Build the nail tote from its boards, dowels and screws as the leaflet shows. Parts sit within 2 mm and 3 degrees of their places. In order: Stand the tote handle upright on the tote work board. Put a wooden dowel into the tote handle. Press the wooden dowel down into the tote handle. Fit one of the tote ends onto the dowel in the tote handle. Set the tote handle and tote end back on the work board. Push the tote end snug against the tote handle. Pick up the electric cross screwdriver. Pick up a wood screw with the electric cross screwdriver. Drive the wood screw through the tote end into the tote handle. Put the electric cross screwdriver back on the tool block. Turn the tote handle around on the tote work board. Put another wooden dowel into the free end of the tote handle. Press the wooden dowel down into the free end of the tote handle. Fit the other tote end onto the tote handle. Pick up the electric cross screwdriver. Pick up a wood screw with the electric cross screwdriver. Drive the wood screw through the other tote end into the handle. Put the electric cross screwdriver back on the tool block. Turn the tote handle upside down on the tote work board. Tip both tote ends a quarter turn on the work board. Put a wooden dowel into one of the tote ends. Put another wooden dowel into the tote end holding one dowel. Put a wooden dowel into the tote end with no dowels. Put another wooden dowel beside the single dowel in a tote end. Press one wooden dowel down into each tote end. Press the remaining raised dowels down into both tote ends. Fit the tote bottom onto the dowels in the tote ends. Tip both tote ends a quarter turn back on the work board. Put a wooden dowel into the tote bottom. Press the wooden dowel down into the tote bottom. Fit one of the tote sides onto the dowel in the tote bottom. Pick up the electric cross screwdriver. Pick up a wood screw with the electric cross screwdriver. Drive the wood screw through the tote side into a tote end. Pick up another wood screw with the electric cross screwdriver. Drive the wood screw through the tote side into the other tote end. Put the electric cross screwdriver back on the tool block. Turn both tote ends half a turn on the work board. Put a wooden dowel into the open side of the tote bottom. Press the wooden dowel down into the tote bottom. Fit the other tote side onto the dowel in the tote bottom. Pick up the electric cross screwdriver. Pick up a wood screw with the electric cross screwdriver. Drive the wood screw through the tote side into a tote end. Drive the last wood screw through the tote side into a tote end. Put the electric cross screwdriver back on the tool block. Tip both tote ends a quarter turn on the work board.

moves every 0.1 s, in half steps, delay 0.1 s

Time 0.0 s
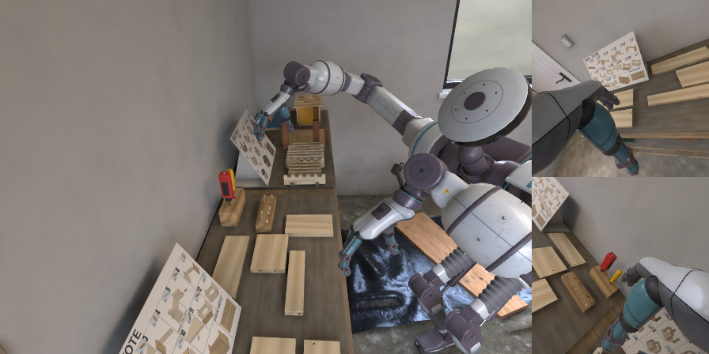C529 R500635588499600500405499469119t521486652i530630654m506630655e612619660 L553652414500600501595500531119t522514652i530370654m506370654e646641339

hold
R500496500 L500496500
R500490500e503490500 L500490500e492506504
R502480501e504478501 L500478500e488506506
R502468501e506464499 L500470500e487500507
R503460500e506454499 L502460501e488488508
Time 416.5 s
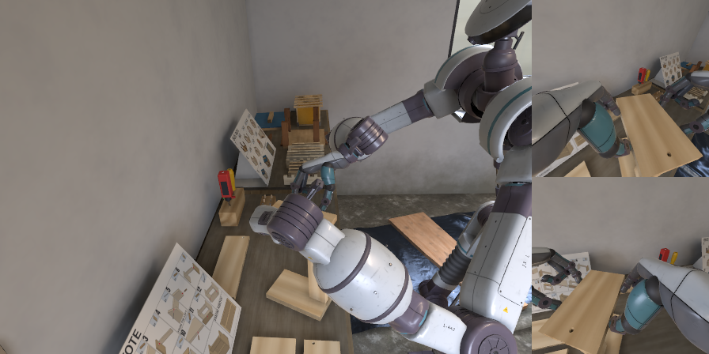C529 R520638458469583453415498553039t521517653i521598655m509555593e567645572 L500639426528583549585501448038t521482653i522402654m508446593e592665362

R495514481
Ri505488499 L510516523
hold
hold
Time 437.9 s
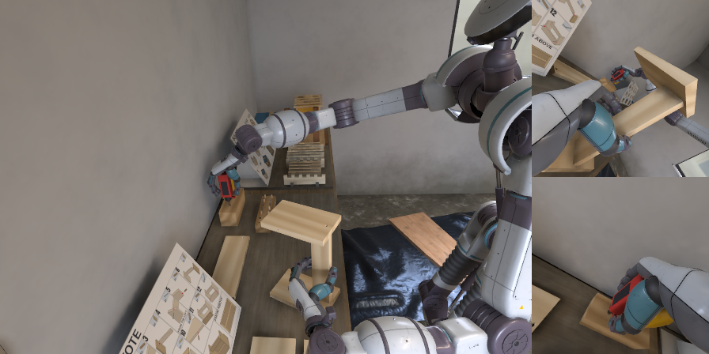C529 R444679551499600500401499515058t522518653i530596655m506597654e574626601 L525678432555501584584500445048t522476653i530407654m506407654e626696390

Rt500504500i500495500m500495500
Rt500504500i500495500m500495500
Rt500504500i500495500m500495500
Rt500504500i500495500m500495500
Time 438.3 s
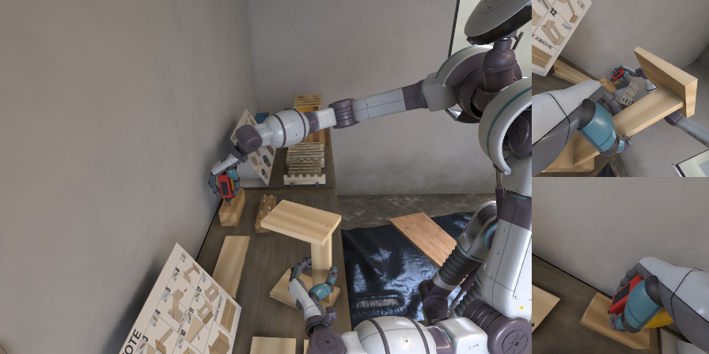C529 R444679551499600500401499515048t522522653i530590655m506591654e574626601 L525678432555501584584500445048t522476653i530407654m506407654e626696390

Rt500504500i500495500m500495500
Rt500504500i500495500m500495500
Rt499500500i500495500m500501500
Rt500507499i500496499m500498499
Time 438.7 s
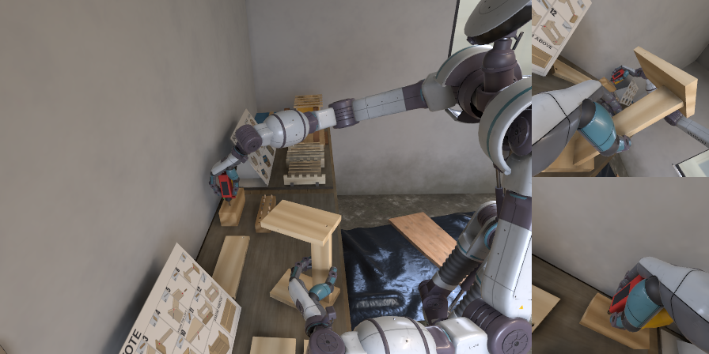C529 R444679551499600500401499515040t522525653i529585655m506586655e574626601 L525678432555501584584500445048t522476653i530407654m506407654e626696390

Rt502523495i500487496m500493497
Rt504538489i500478493m500487496
Rt504541486i500474491m500486495
Rt504541486i500473491m501485495
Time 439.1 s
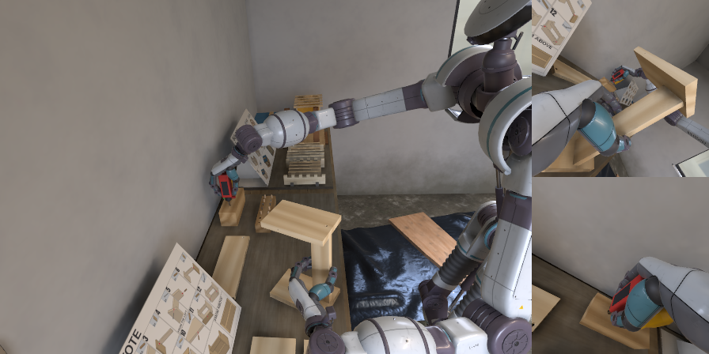C529 R444679551499600500401499515036t522528653i530584654m506586654e574626601 L525678432555501584584500445048t522476653i530407654m506407654e626696390

R500500500
hold
R500500500
hold
